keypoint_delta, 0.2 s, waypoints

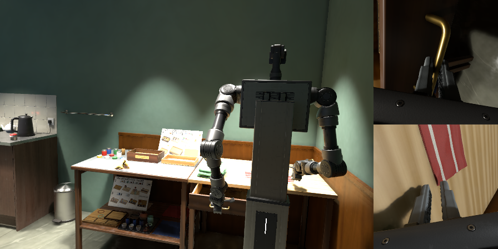R 791 571 1819, 6 63 77, 16 -77 62, 15. L 233 713 1575, 18 64 75, -15 77 -62, 10. Base. Camera 1423, 0 12 99, 100 -3 0

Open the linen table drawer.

R500499501 L496500486500497503500503497 B500500500
